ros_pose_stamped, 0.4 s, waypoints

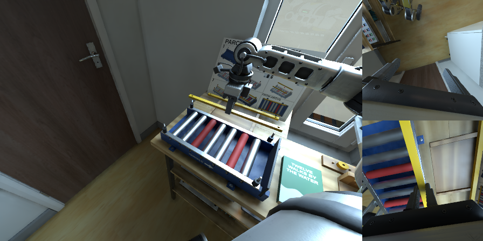R 420 -365 121, 0 0 -100, 54 -84 0, 15. L 360 329 340, 0 0 -100, 0 100 0, 110. Base. Head -23 44. Camera 116 -32 449, 67 -28 -69, -39 -92 0
right_pose: {position: {x: 0.4196, y: -0.3648, z: 0.1209}, orientation: {x: 0.960, y: 0.279, z: -0.003, w: 0.000}}
right_gripper: {position: 0.0154}
left_pose: {position: {x: 0.3600, y: 0.3290, z: 0.3400}, orientation: {x: 0.000, y: -1.000, z: 0.000, w: 0.000}}
left_gripper: {position: 0.1100}
base: {forward: 0.0000, left: 0.0000, turn_left: 0.000}
head: {pan: -0.400, tilt: 0.760}

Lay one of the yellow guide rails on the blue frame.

right_pose: {position: {x: 0.4190, y: -0.3636, z: 0.1172}, orientation: {x: 0.960, y: 0.280, z: -0.002, w: 0.000}}
right_gripper: {position: 0.0000}
left_pose: {position: {x: 0.3597, y: 0.3291, z: 0.3400}, orientation: {x: 0.000, y: -1.000, z: 0.000, w: 0.000}}
head: {pan: -0.399, tilt: 0.760}
